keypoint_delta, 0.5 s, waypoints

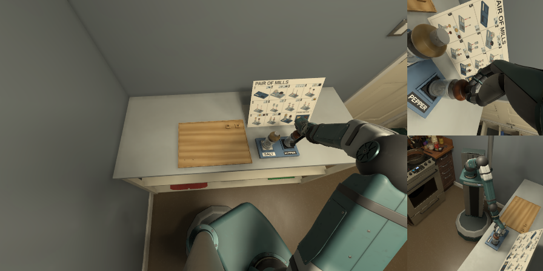R 514 702 398, 49 87 3, -7 0 100, 20, tips 15 28 124, 24 63 125, 6 64 125. Base. Head 62 62. Camera 885, 0 88 47, 100 0 0

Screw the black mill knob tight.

R547484508400529501424529466t500504499i500499499m500497499 B500500500
